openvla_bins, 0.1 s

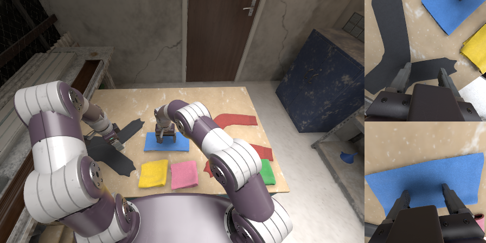R -86 102 873, 0 62 78, 100 0 0, 76. L -317 103 766, 8 57 81, 59 63 -50, 64. Base. Head 0 52. Camera 1599, 0 -62 -79

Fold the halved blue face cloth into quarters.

128 130 130 129 128 128 211 128 128 128 128 128 128 175 128 128 128 128 128
